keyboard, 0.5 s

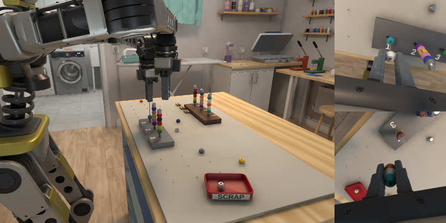R -5 196 713, 0 100 0, 17 0 99, 17. L -74 257 890, -1 100 0, 30 0 -95, 17. Base. Camera 1213, 0 33 94, 100 0 0

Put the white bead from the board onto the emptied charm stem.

R> x17 L> f10 x17
